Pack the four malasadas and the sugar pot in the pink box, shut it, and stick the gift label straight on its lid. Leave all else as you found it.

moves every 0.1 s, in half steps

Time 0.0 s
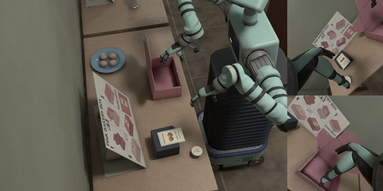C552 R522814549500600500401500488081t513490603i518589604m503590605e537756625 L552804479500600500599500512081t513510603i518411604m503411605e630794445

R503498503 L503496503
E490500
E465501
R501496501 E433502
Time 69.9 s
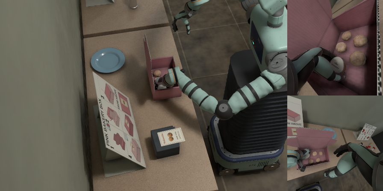C552 R534784570508596474424523561059t512503605i518575605m503575605e578736636 L509866548509600503587493450050t512492604i518429606m503430605e578825483

hold
hold
hold
hold
R500498504500508504500 L502484500
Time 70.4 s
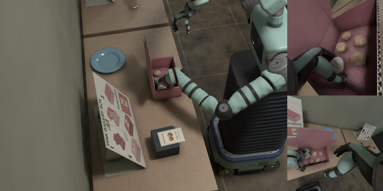C552 R534784570507596473425523562059t512503605i518575605m503575605e578736636 L509865548509600503587493450060t512497604i518424606m503425605e578825483

R493496509499522512500 L502462500500504502500m500499500
R489496513498530516500 L504448500500506502500
R487498513496532518500 L506444505500508502500
R487500513496534516500 L509450509500512504500
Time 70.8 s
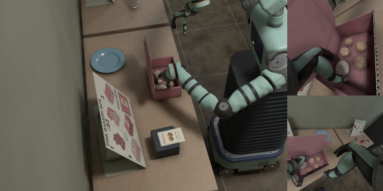C552 R530784572490595472438516577059t512503605i518575605m503576605e579735635 L510855548508600502584495446061t512497604i518424606m503424605e576821482

R485504511494534516500 L513454513500518504500
R485508509492534515500 L513458513498520504500
R487510507493534513500 L513462513497520506500
R485512507491534511500 L511464513497520506500
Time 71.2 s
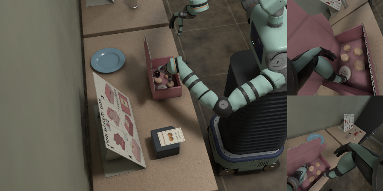C552 R526786574472592472459516590059t512503605i518575605m503575605e578735633 L512847551504600500575497434061t512497604i518424606m503424605e575817481

R485514507489534511500 L507468507497520506500
R485516505487534511500 L506470503497518506500
R485520505485534509500 L504472498497518506500
R487522505485532507500 L500476496495518506500
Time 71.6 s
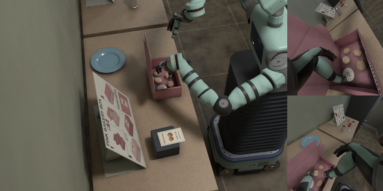C552 R521791575458586471483523596059t512503605i518575605m503575605e575738631 L512841551499600497565499424061t512497604i518424606m503424605e574814481

R487522505485532507500 L498478496495518506500
R487522505483532506500 L499478494495516506500
R487522505481532504500 L501476494495516506500
R487522505482532502500 L501476494497516506500
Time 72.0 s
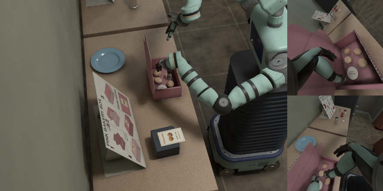C552 R518796576448581472506536593059t512503605i518575605m503575605e571743631 L511836550494600494554499416061t512497604i518424606m503424605e574812481

R489522505482532502500 L499478492497516506500
R491522505482532502500 L499480492495516506500
R491520507482532500500 L501480492495514506500
R491518507482532500500 L501478492495514506500
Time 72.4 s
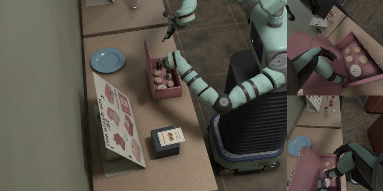C552 R515801577441577475528548583059t512503605i518575605m503576605e567748631 L511832547489599493544498410061t512497604i518424606m503424605e573810480

R491518507482532500500 L501478494495516506500
R493516509480532498500 L501480494495516506500
R493516511480532496500 L501480492495514506500
R493514511482532496500 L499478492495514506500
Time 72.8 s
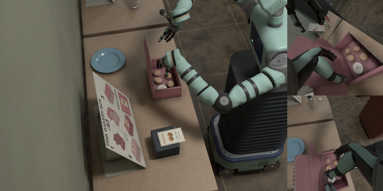C552 R512806579437575480548559565059t512503605i518575605m503575605e564754634 L510828546483598491533497406061t512497604i518424606m503424605e573808480

R495514512482532496500 L499478492495514506500
R495512512480532496500 L501480492497514506500
R495510514480532496500 L501480492497514506500
R495510514482532494500 L501480492495516506500
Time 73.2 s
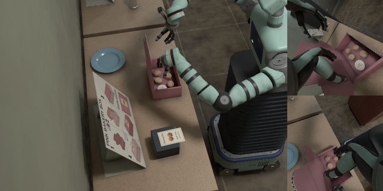C552 R510809582435574485564565542059t512503605i518575605m503575605e562758637 L509824544478597491522496403061t512497604i518424606m503424605e573806480

R495508514482532494500 L501480492495516506500
R495506514480530494500 L499480492497514506500
R495506514481530492500 L499480492497514506500
R492506515481532492500 L499482492497516506500
